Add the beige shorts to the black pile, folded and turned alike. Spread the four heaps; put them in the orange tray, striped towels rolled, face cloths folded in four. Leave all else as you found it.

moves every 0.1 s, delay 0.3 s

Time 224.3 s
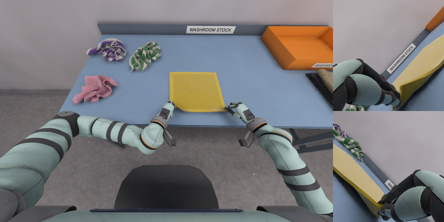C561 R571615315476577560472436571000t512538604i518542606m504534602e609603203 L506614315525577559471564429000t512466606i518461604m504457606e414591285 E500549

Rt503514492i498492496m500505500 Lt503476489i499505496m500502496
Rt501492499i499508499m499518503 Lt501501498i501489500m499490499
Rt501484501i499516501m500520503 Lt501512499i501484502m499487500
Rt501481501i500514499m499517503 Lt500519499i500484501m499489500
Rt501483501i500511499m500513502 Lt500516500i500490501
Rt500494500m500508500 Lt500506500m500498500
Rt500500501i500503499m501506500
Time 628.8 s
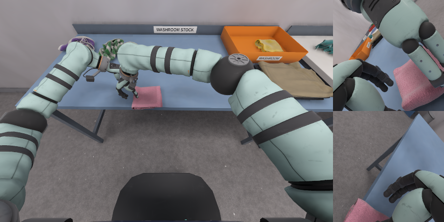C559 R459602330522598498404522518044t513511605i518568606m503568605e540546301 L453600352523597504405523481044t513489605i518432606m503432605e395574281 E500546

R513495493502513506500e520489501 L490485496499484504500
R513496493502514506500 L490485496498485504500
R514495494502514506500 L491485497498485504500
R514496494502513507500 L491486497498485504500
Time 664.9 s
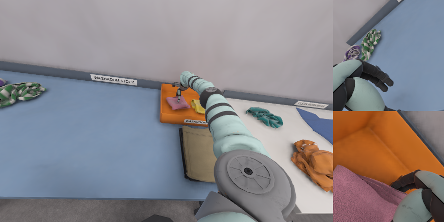C541 R539618424500597476501524597063t513502604i517577605m503576605e553558340 L372586269500600500546500411044t513489605i518432606m503432605e383555174 E457532

Rt500501500
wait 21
R500496500503500500500t500504500i500495500m500495500
R500495502506500500500i500494500
R500494502507500500500t500504500i500494500m500495500
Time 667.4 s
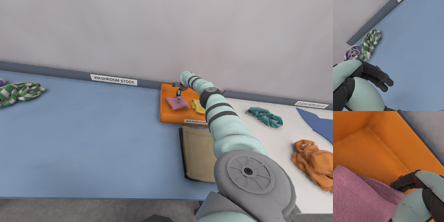C541 R539618424500597476501524597060t513503605i517575605m503576605e553558340 L372586269500600500546500411044t513489605i518432606m503432605e383555174 E457532

R500494502507500500500t500504500i500496500m500495500
R500491501506500500500t500504500
R500488500505500500500t500503500i500498500m500499500
R500487500504500500500t500512499i500491500m500496500
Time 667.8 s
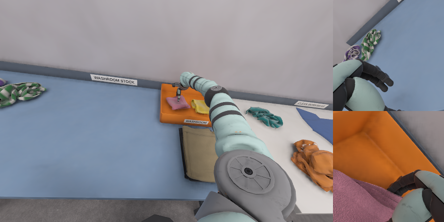C541 R538617425500599484501516599051t513507605i517570605m503571605e557555339 L372586269500600500545500411044t513489605i518432606m503432605e383555174 E457532

R500487500504500501500t500501500i500499500m500499500
R500487499505500501500t500510499i500494500m500496500
R501486498505499500500t500496500i500504500m500501500
R506481493503499500500
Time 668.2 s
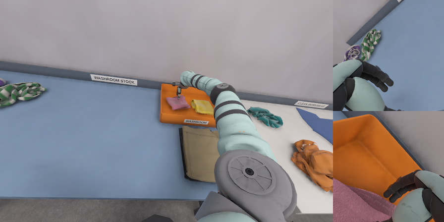C541 R538613427500600491501509600040t513514604i517564605m503567605e562552338 L372586269500600500546500411044t513489605i518432606m503432605e383555174 E457532

R511476486502499500500
R513475483501499500500
R513475483501498500500
R513475483501498500500
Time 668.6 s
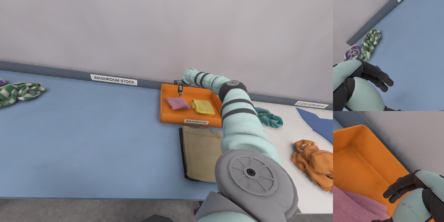C541 R540606425500600497500503600042t513513604i517566605m503567605e568547336 L372586269500600500545500411044t513489605i518432606m503432605e383555174 E457532

R513476482501499500500
R513480479
R513485475
R512487473
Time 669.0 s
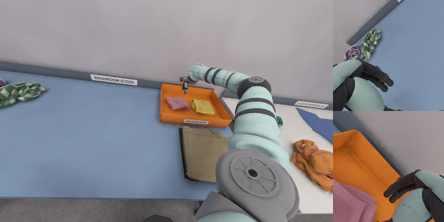C541 R546596418500600500498500600044t513511604i517567605m503568605e579539331 L371586269500600500546500411044t513489605i518432606m503432605e383555174 E457532

R512487472
R512487473
R512488475
R507492484
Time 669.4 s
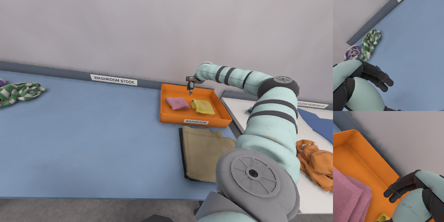C541 R551590408500600501498499600044t513511604i517567605m503568605e589534322 L371586269500600500546500411044t513489605i518432606m503432605e383555174 E457532

hold
hold
R500499499
R497498497500499501500
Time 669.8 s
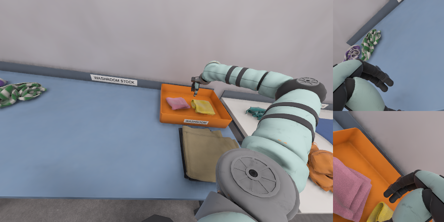C540 R555586400500600501497499600044t513511604i517567605m503568605e596530315 L371586269500600500546500411044t513489605i518432606m503432605e383555175 E457532

R482496488500494501500
R465494479500488500500
R457493476500486500500
R455494475500486500500
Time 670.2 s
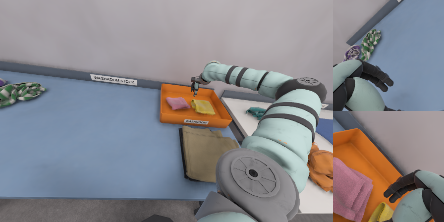C541 R553586399499600500496500600044t513511604i517567605m503568605e596530314 L371586269500600500546500411044t513489605i518432606m503432605e383555174 E457532

R455494475500486500500
R456494475499485500500
R456494475499485500500
R457494476500486501500
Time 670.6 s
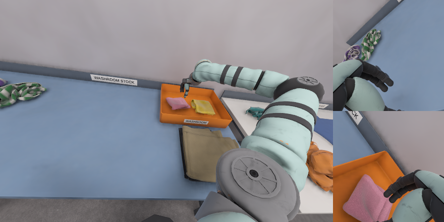C540 R534584389500600501475500597044t513511604i517567605m503568605e596530316 L371586269500600500546500411044t513489605i518432606m503432605e383555174 E457532

R458496475500487501500
R460498474500488500500e483501514
R460498474500488500500e482500514
R460498474499488501500e479501515
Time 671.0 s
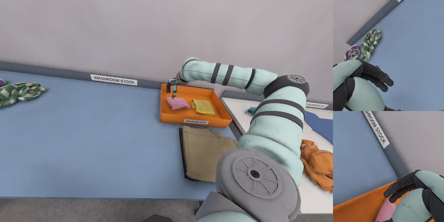C541 R515582378500600500454500589044t513511604i517567605m503568605e591531320 L371586269500600500546500411044t513489605i518432606m503432605e383555174 E457532

R461499474499489501500
R461498474500489500500
R460498474500488500500
R460498475500488501500
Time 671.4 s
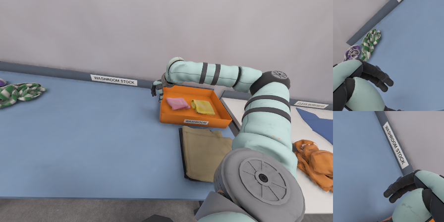C540 R497583367500600500439500579044t513511604i517567605m503568605e584532326 L371586269500600500546500411044t513489605i518432606m503432605e383555174 E457532

R461499474500488501500
R464498476500489501500
R478498485500493501500
Re492497501
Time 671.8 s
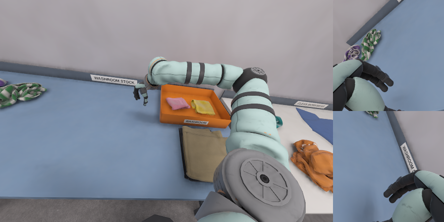C540 R479583356500600500426500567044t513511604i517567605m503568605e572533333 L371586269500600500546500411044t513489605i518432606m503432605e383555174 E457532

hold
R502498499
hold
hold
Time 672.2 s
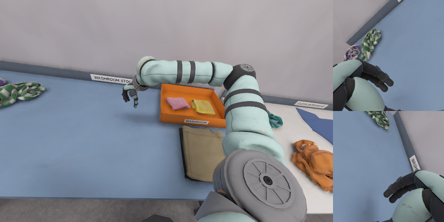C541 R471582350500600500420500561044t513511604i517567605m503568605e565532335 L372586268500600500546500411044t513489605i518432606m503432605e383554174 E457532

hold
R501499501
hold
hold
hold
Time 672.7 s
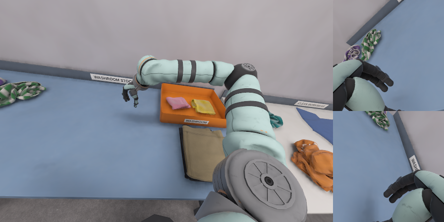C541 R471582350500600500420500561044t513511604i517567605m503568605e565532335 L372585268500600500545500411044t513489605i518432606m503432605e383554174 E457532

E508501
E531506
E564512
E595519
E615523
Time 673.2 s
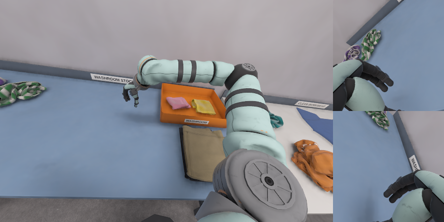C541 R472582351500600500421500561044t513511604i517567605m503568605e566532334 L372585269500600500545500411044t513489605i518432606m503432605e383554175 E457532

E618524
E604521
E573515
hold
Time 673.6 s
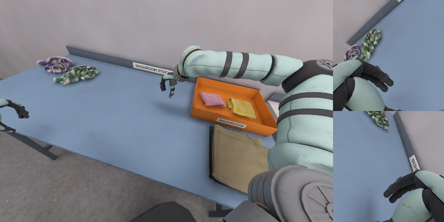C547 R516579354500600500446500584044t513511604i517567605m503568605e598530306 L394583311500600500512500401044t513489605i518432606m503432605e372552218 E478536

hold
hold
hold
hold
